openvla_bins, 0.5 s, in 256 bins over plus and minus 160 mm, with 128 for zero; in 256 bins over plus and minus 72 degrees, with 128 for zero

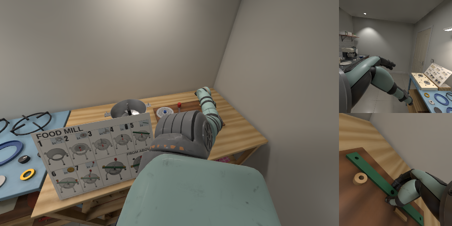R 296 -23 912, -2 71 70, 94 -21 25, 28, tips 13 18 105, 18 58 105, 4 59 105. L -420 201 -172, -62 -2 78, 77 -17 61, 81, tips 13 10 103, 18 -89 104, 3 -89 105. Base. Head -80 43. Camera 626, 3 -72 -69

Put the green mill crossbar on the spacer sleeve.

128 128 128 128 128 128 22 128 132 127 128 124 128 128 126 128 128 128 128 128 128 128 255 128 128 128 128 128 128 128 128 128 128 128 128 128 128
